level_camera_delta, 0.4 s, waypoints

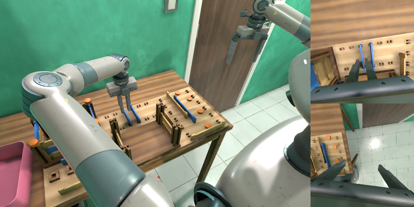R 437 449 807, 0 100 0, 98 0 19, 128. L -143 631 638, 0 100 0, 89 0 46, 22. Camera 713, 1 68 73, 100 -1 0

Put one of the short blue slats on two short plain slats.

R500500500 L501548501500500500500
